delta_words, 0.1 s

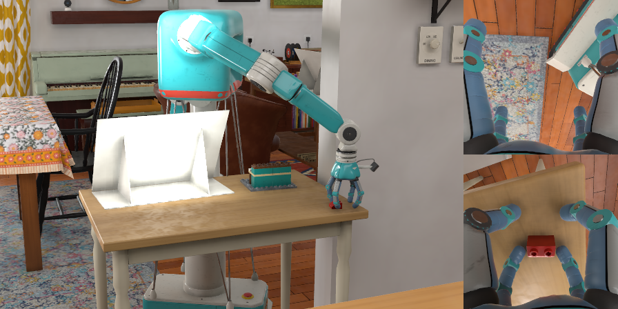R 335 582 1840, -1 100 0, -63 -1 -78, 58, tips 0 -36 123, 35 0 124, 0 36 123, -36 0 123. L -182 864 2720, 6 100 -4, 93 -8 -37, 126, tips 0 73 123, 73 0 123, 0 -73 123, -73 0 123. Base. Camera 1339, 0 23 97, 100 0 0

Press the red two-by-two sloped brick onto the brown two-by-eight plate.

R right 0 tipaway 0 close 8t500505500i494500500m500495500r505500500 L right 0 B500500500
